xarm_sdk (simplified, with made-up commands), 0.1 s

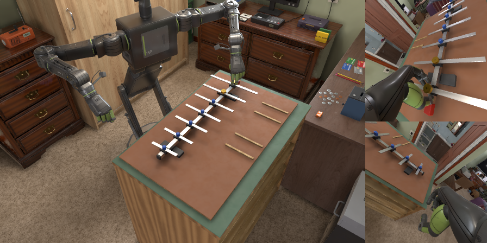R 350 -419 1014, 0 0 -100, 97 26 0, 15, tips 18 26 107, 17 68 107, 6 43 74, -10 40 66, -21 39 60. L 395 309 948, 1 2 -100, -86 51 0, 33, tips 15 -23 125, 24 -70 125, 6 -71 126, -10 -41 65, -22 -39 59. Base. Camera 1346 -650 1926, -60 39 -70, 56 83 -3
right.set_servo_cartesian([349.8, -419.1, 1013.8, -179.8, 0.0, 104.9])
right.set_gripper_position(132)
right.move_thumb(17.6, 25.7, 106.6)
right.move_index(17.4, 68.0, 107.5)
right.move_middle(6.2, 43.3, 74.0)
right.move_ring(-9.6, 40.3, 65.7)
right.move_little(-21.2, 38.9, 59.5)
left.set_servo_cartesian([394.8, 309.1, 947.8, 179.8, 1.0, -120.8])
left.set_gripper_position(291)
left.move_thumb(14.7, -22.8, 124.7)
left.move_index(24.1, -70.5, 125.4)
left.move_middle(6.0, -70.9, 125.8)
left.move_ring(-10.3, -40.8, 65.2)
left.move_little(-21.6, -39.2, 59.3)
base.move(0.0, 0.0, 0.0)

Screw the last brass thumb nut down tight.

right.set_servo_cartesian([349.8, -418.9, 1013.9, -179.7, -0.1, 104.9])
right.set_gripper_position(135)
right.move_thumb(17.5, 25.4, 107.2)
right.move_index(17.4, 68.0, 107.4)
right.move_middle(6.2, 43.4, 73.7)
right.move_ring(-9.7, 40.0, 64.9)
right.move_little(-20.7, 39.4, 59.7)
left.set_servo_cartesian([395.1, 308.8, 947.6, 180.0, 0.9, -102.5])
left.set_gripper_position(297)
left.move_thumb(14.5, -22.5, 124.7)
left.move_index(24.1, -70.9, 125.4)
left.move_middle(6.0, -70.9, 125.7)
left.move_ring(-10.3, -39.9, 65.9)
left.move_little(-21.5, -38.8, 59.5)
base.move(0.0, 0.1, 0.0)
